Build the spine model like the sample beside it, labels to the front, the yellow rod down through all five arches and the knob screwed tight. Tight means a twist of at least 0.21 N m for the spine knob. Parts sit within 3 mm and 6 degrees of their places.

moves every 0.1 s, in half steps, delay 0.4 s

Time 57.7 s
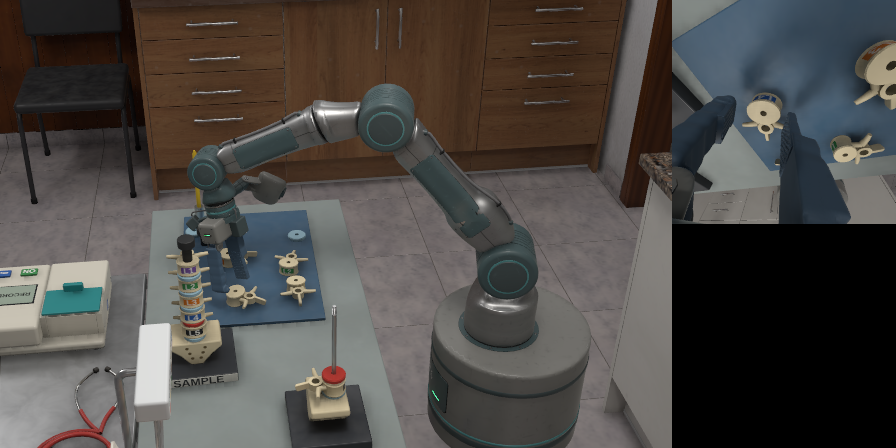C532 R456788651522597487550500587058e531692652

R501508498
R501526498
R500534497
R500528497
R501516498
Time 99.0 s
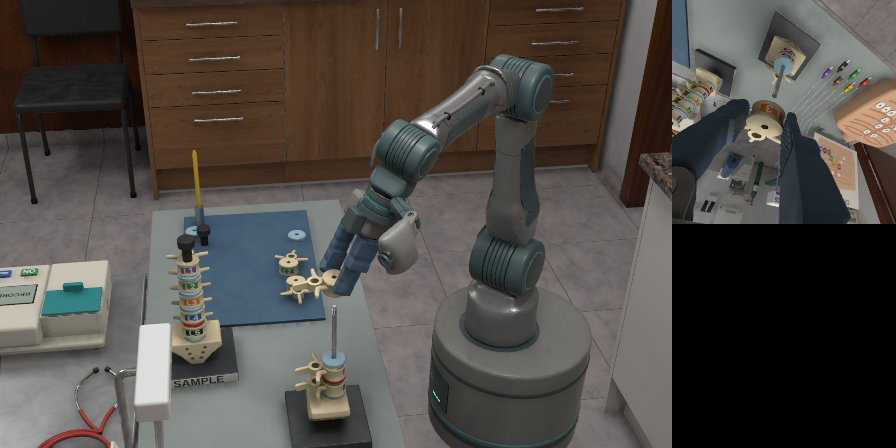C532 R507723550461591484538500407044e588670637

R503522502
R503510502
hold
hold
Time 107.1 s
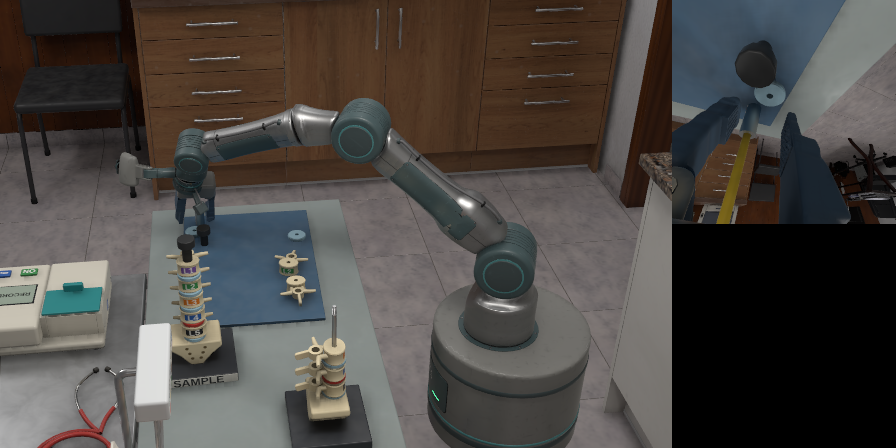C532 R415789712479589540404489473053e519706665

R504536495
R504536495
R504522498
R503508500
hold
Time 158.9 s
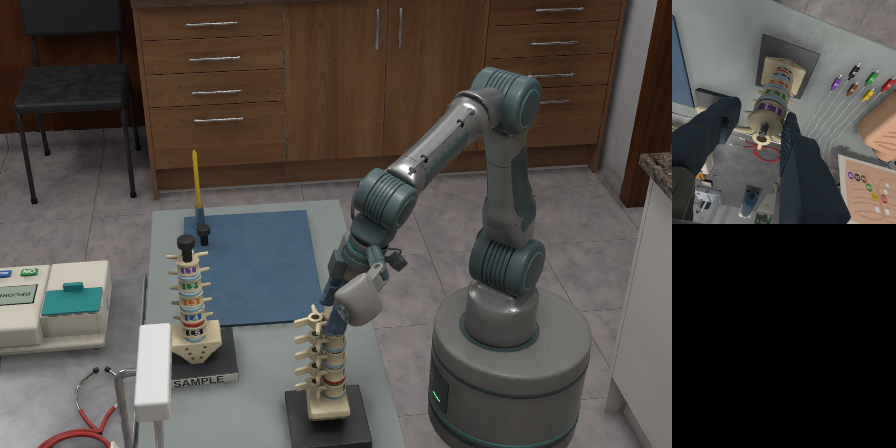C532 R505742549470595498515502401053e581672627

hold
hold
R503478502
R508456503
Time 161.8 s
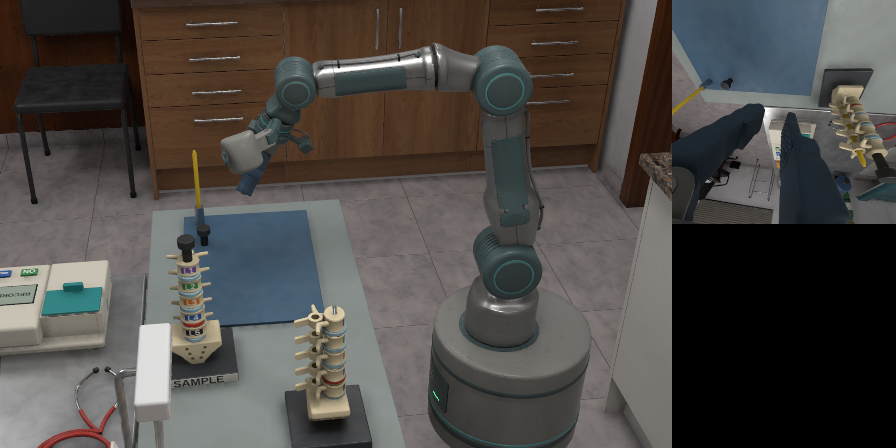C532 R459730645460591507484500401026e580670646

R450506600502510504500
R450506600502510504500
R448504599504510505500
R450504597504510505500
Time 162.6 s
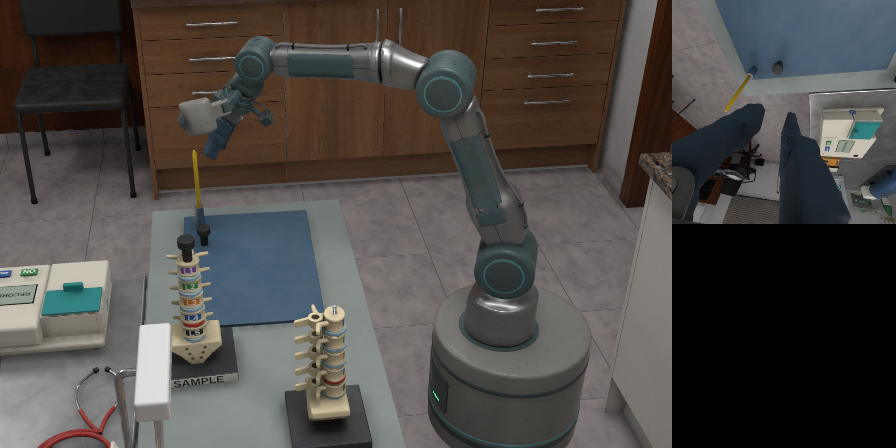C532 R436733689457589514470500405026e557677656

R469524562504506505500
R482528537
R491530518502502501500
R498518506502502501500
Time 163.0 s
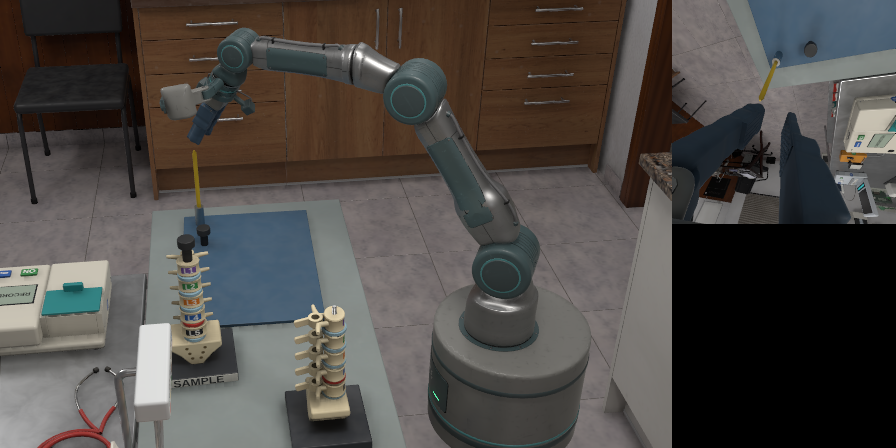C532 R425735711455588517463499407026e543686666

hold
hold
hold
R502498497
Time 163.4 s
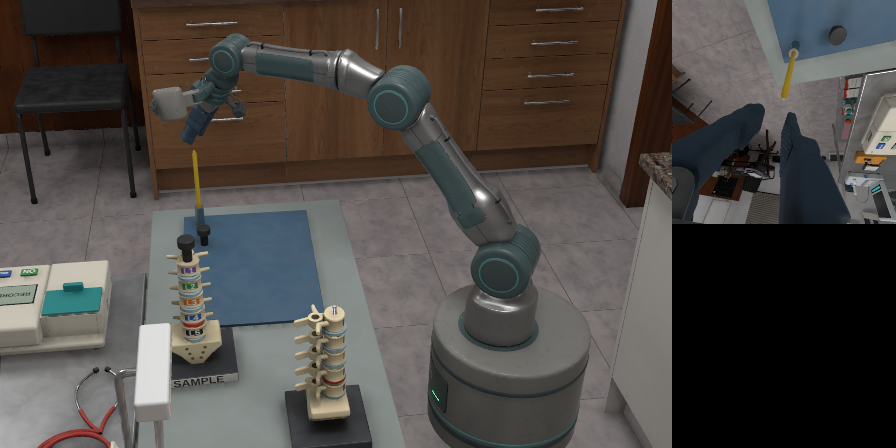C532 R420742721454587519460500408026e538691671

hold
R501506498
R500522497
R500534497
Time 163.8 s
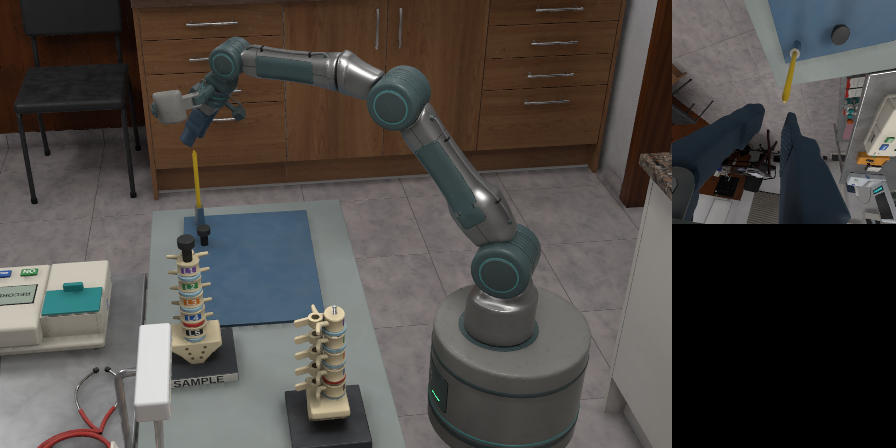C532 R420743721454587520460500408026e538691671

R501538496
R501530498
R503522500
R506512499
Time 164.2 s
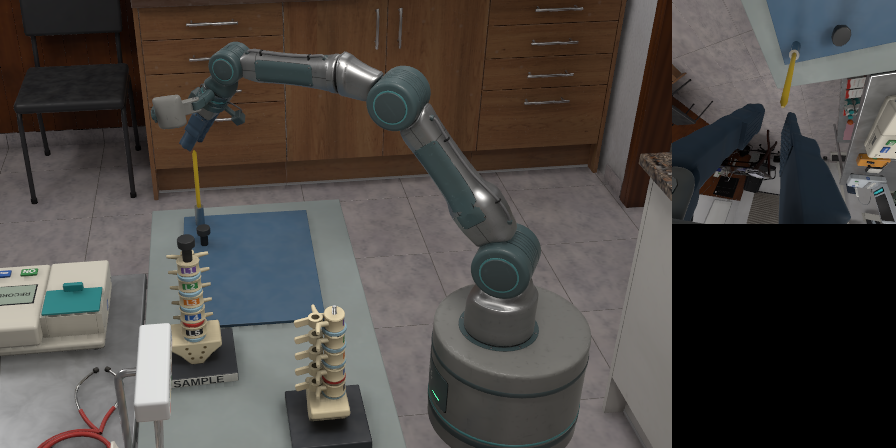C532 R419747721454587520460500408026e537691671

R504502498
hold
R501498498500500500481
hold
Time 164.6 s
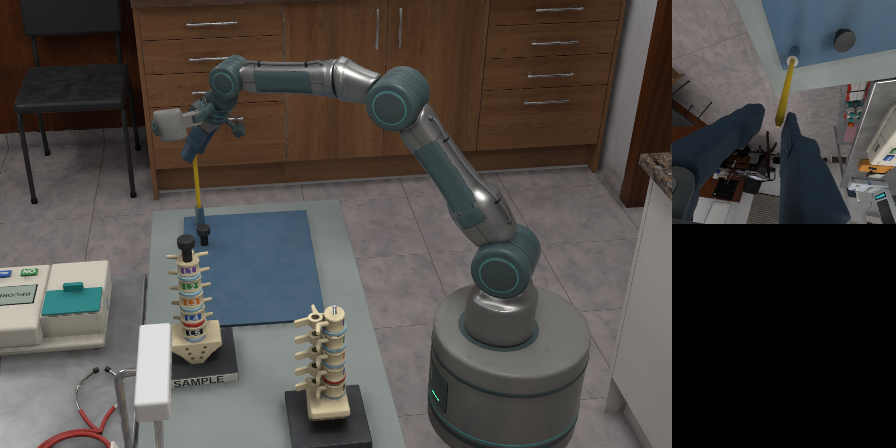C532 R419753721454587520460500408026e537691671

hold
hold
hold
hold
hold
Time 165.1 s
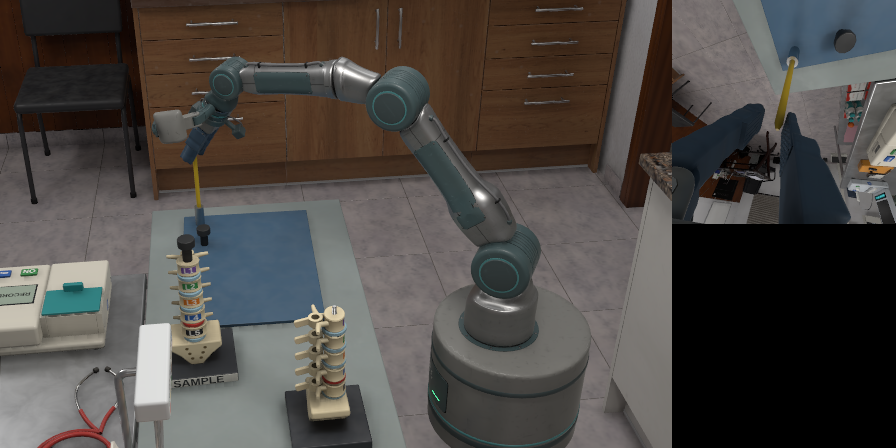C532 R419754721454587520460500408026e537691671

hold
hold
hold
hold
hold
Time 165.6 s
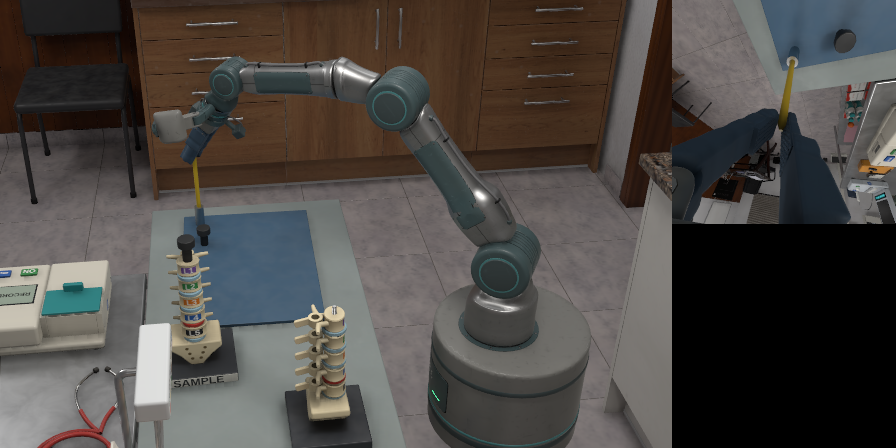C532 R419754721454587520460500408009e537691671

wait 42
R504496495
R505496494
hold
hold
hold
R504480501
R506460502
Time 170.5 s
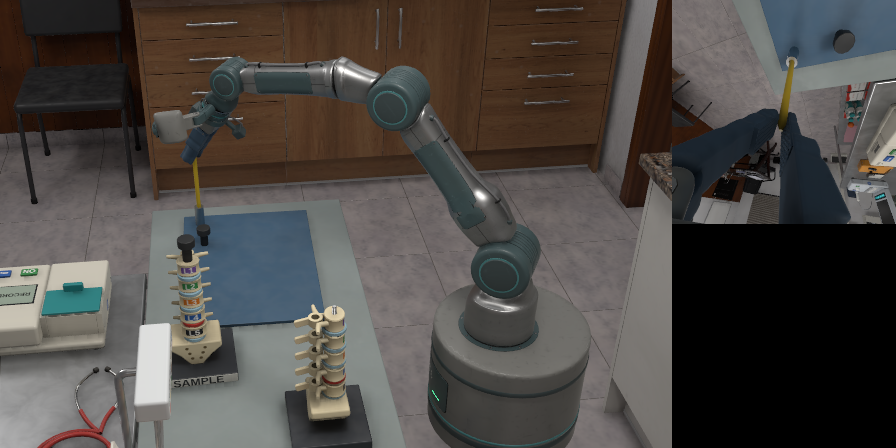C532 R419754720454587520460500408009e537691671

R506440502
R504428498
R506416492
R510410480500498500500
R524422451500496500500
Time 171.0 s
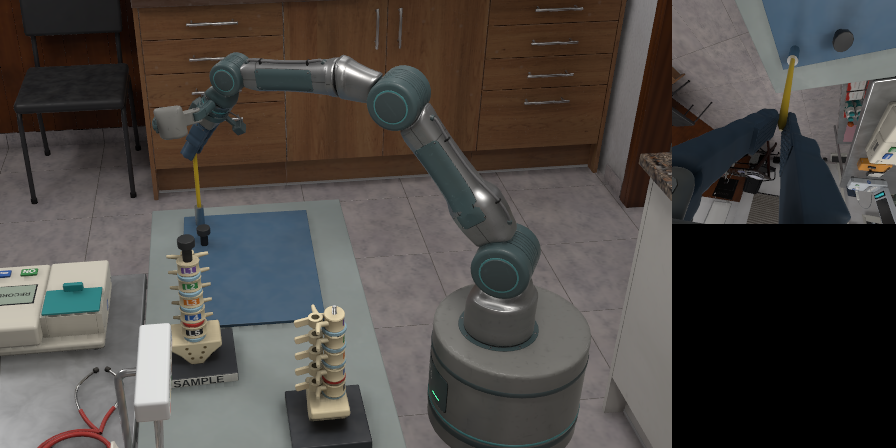C532 R420750721454587520460500408009e538690671

R536440422500492500500
R544456405500490500500
R546466402500490500500
R546472402500492500500
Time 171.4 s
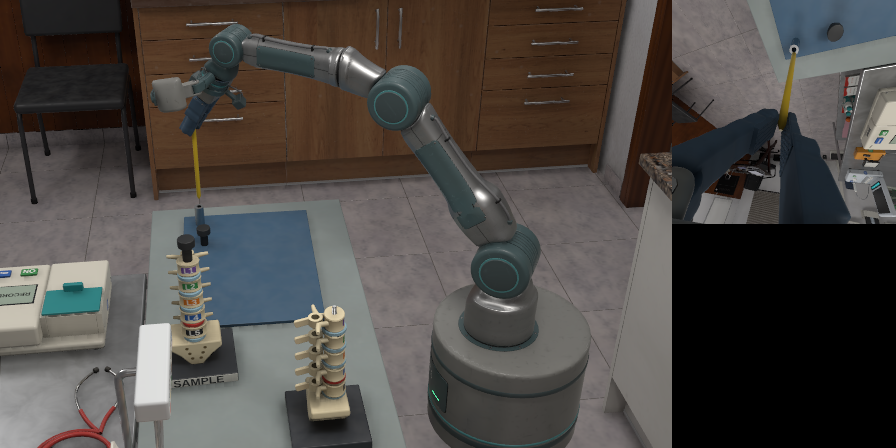C532 R421733719454587520460500408009e538690670

R547470400500492500500
R547470400498490499500
R547470400498490499500
R546472402498490499500
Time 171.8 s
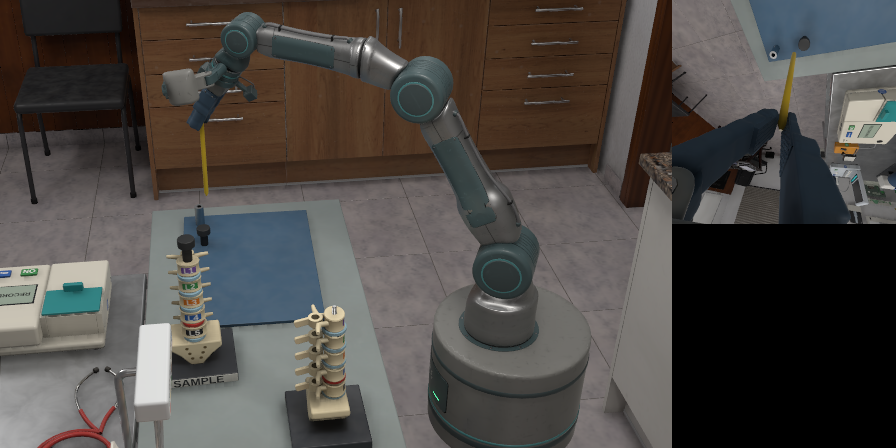C532 R429723700453586517466500406009e550681661

R546470399498490499500
R546470402498490499500
R546472402498490499500
R546472402498490499500
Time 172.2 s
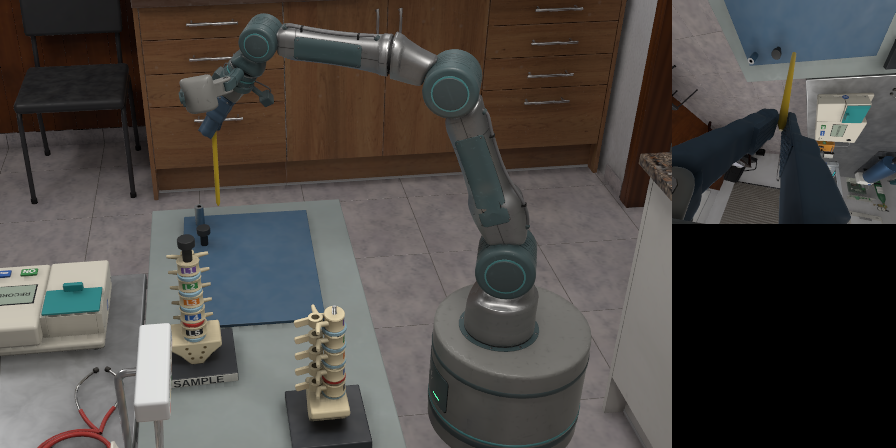C532 R438717679452586514473500404009e563675653

R546470399500490500500
R546470402500490500500
R546472402498490499500
R546470402497490500500
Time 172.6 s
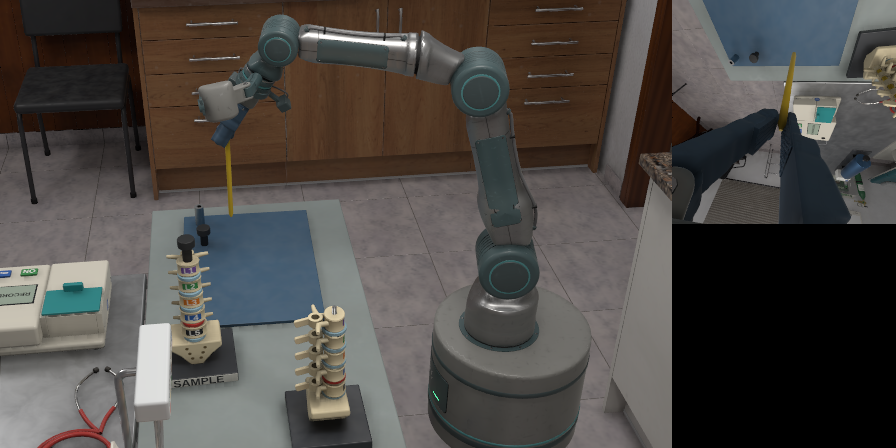C532 R448711657451587510480500402009e574672647

R546470402497490500500
R546470402498490499500
R543472402498490499500
R545472404498490499500
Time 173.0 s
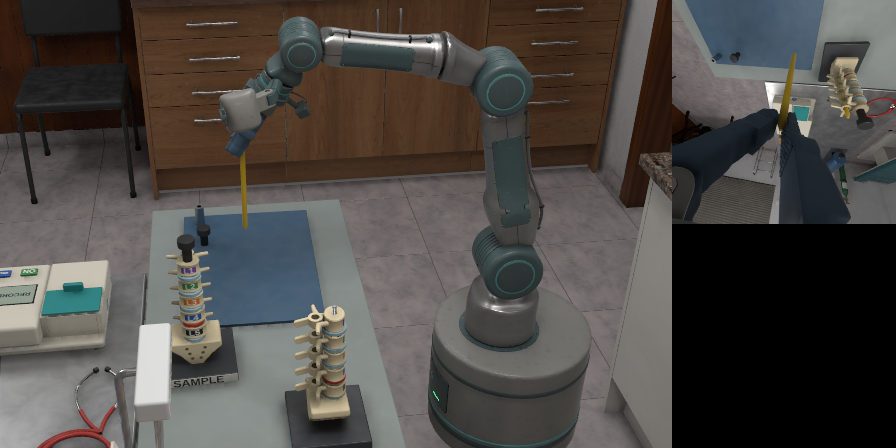C532 R458705635450587508487501401009e581670645

R546470402498490499500
R546470402497490500500
R545472404497490500500
R545472404498490499500
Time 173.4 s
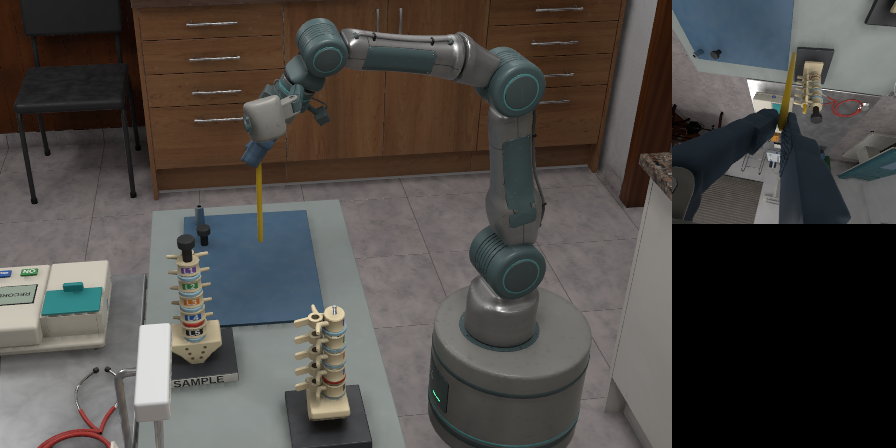C532 R467699614450587504494501400009e585670643

R544472401498490499500
R543470402498490499500
R545470404498490499500
R545472406498490499500
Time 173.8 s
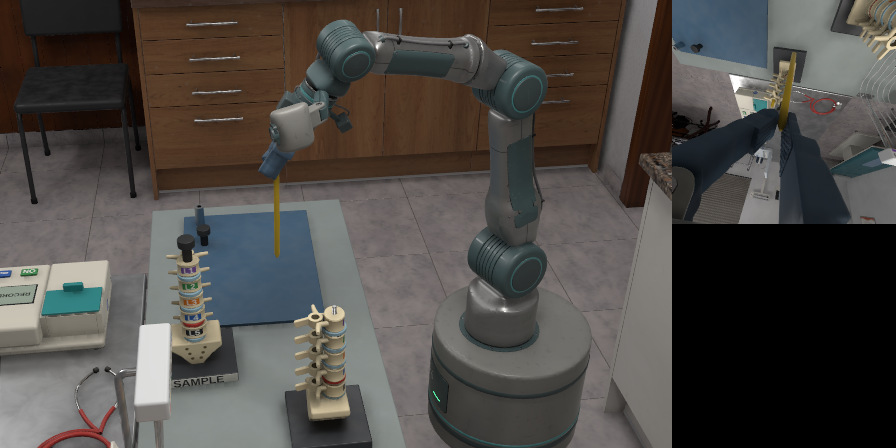C532 R477693592450586500501501400009e585670640

R542476411498490499500
R534488428497492500500
R526502449499494502500
R516514472
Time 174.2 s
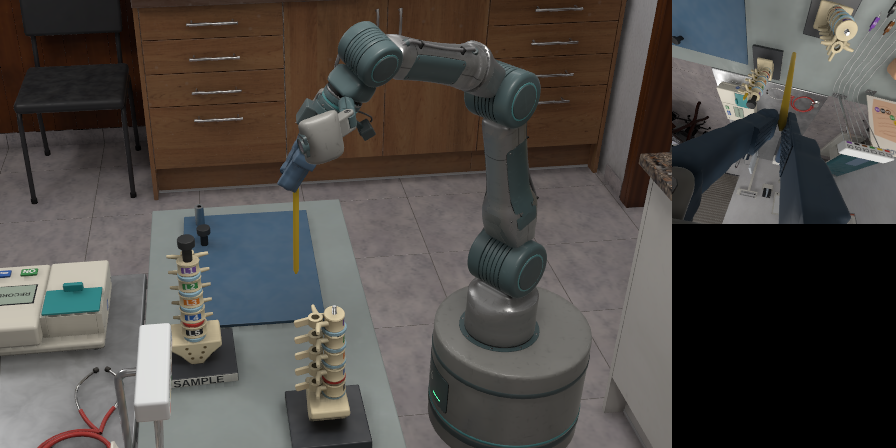C532 R486687570450587497508501400009e580671632

R510522487
R504516498
hold
hold
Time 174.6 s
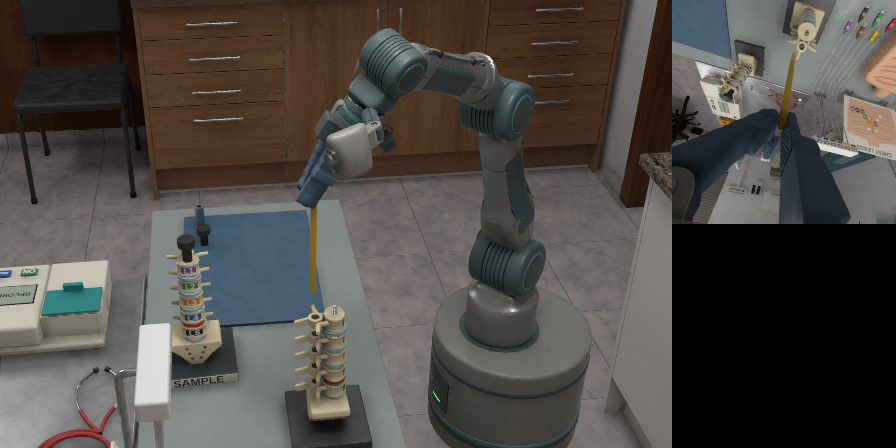C532 R494685554450587494513501401009e577673624

hold
hold
hold
R501498506
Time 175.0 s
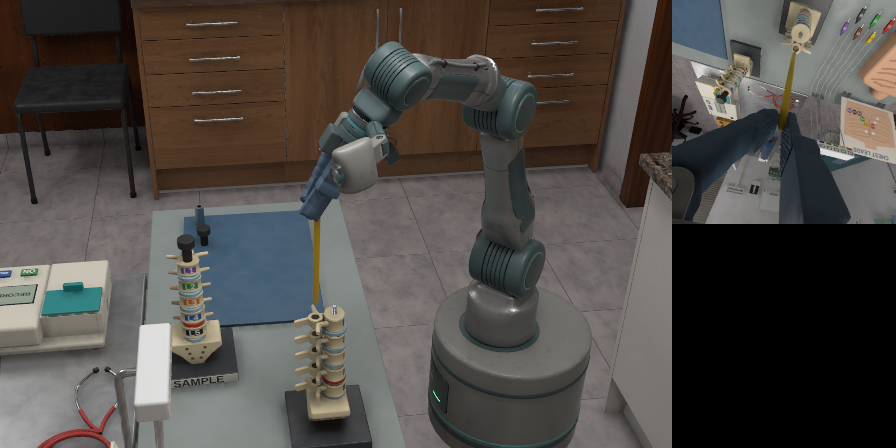C532 R495688552450586493514500401009e578673625

R502498507
hold
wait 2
R500508500498500499500
R500520500497500498500
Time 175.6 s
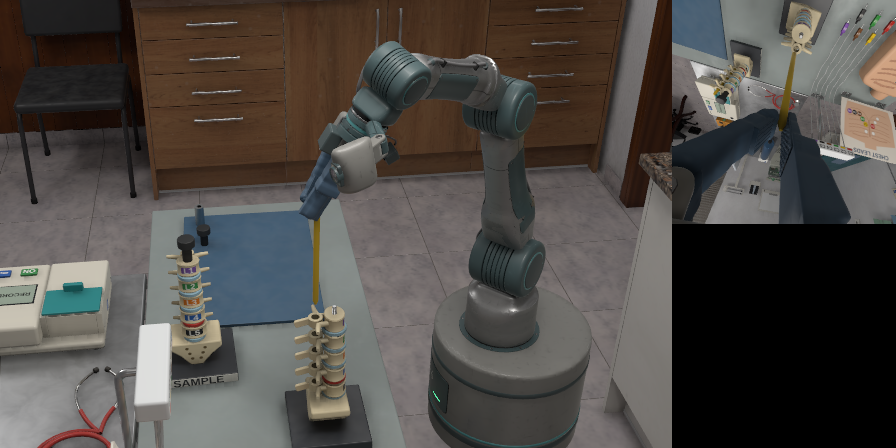C532 R495688552450587493514500401009e579673625

R499522502
R500520503
R503518502
R502518504
R502524504
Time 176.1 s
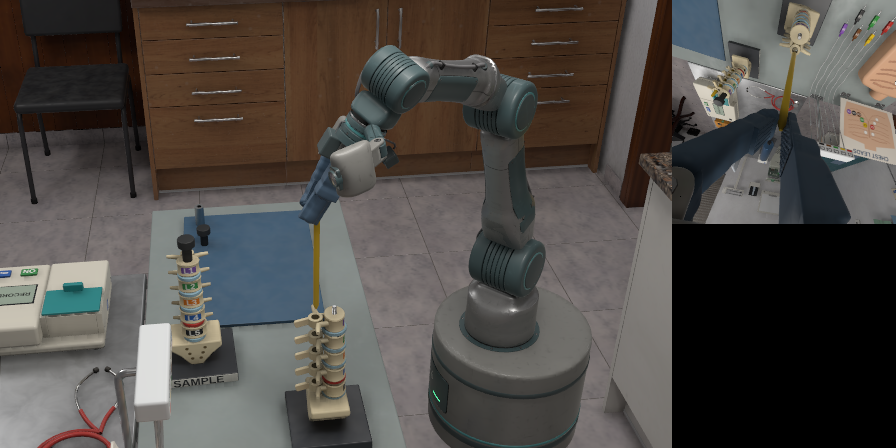C532 R494691552451587492514499401009e579673626

R502532504
R503542502
R503548502
R502552504
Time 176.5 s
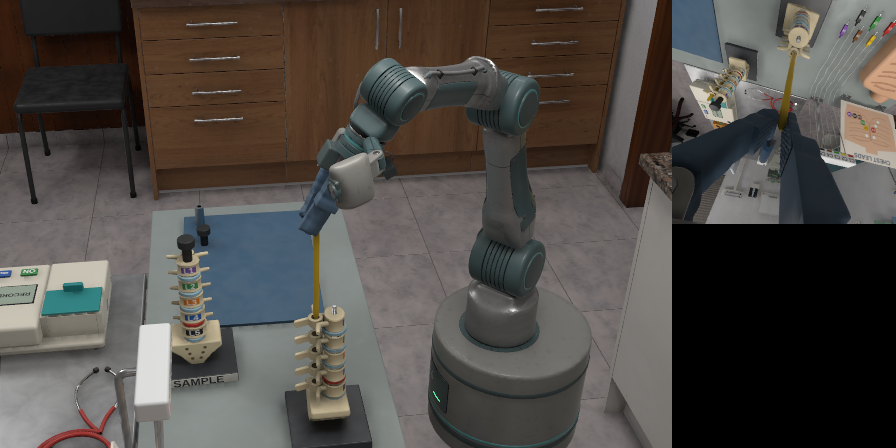C532 R494696552451587492514499401009e580672628

R502554504
R502552504
R503552502500498500500
R503552502
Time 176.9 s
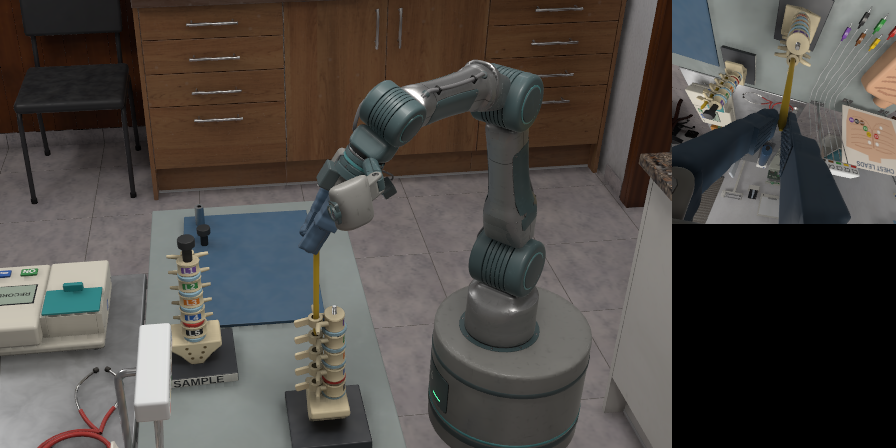C532 R494705552451587492514499401009e582671630

R503552502
R502552504
R502550504
R502542504
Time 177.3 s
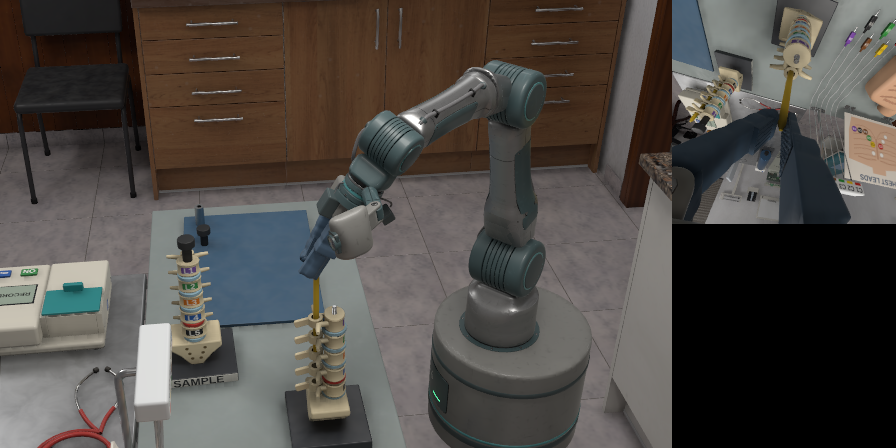C532 R494718552451587492514499401009e584671632

R503534502
R503524502
R502516501
R503508502
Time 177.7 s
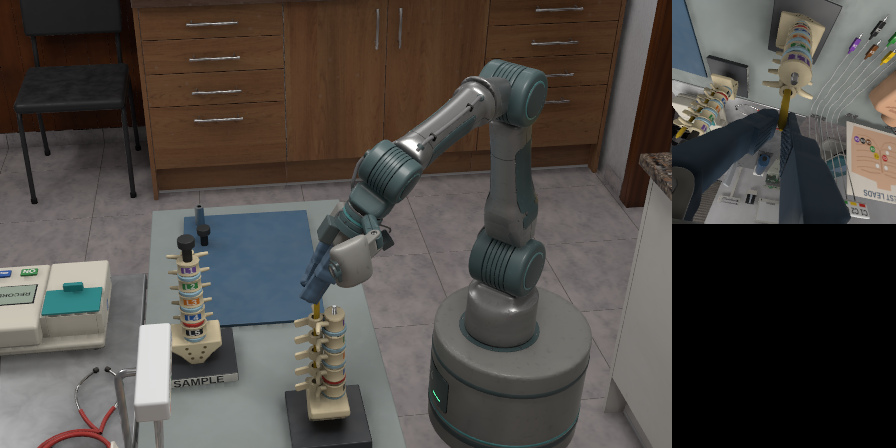C532 R494730552451587492514499401009e584671633

hold
hold
R503496502500500500514
hold
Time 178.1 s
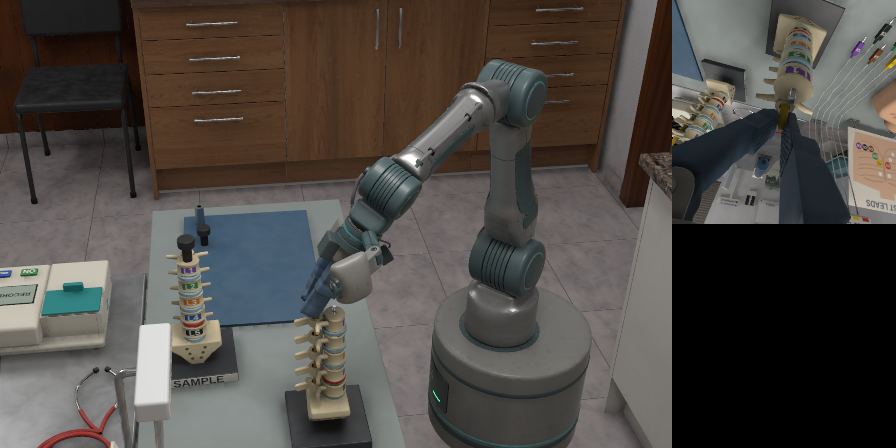C532 R494736552451587492514499401009e584671633

hold
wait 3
R500496503
hold
hold
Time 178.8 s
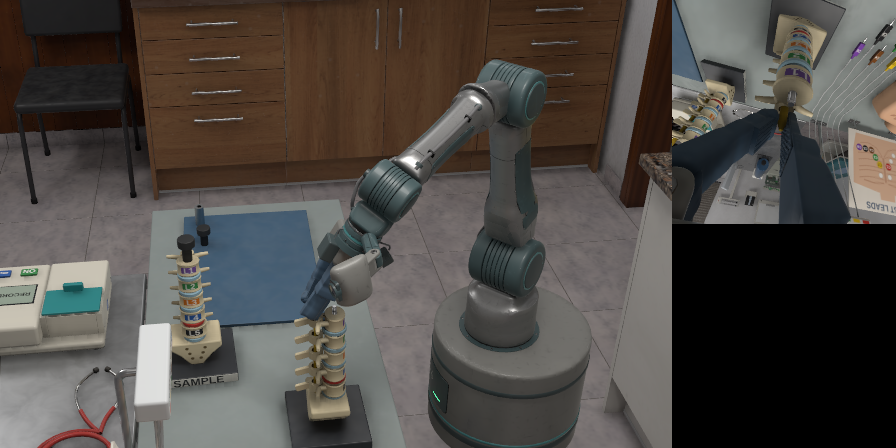C532 R495737552451587492515499401012e584671633

R503498500
R502498497
R502498497
hold
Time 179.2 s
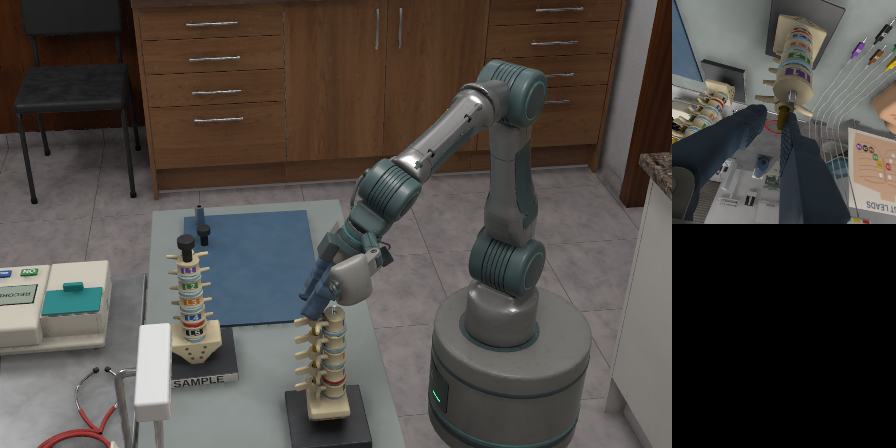C532 R494736552451587492514499401023e584671633

hold
hold
hold
hold
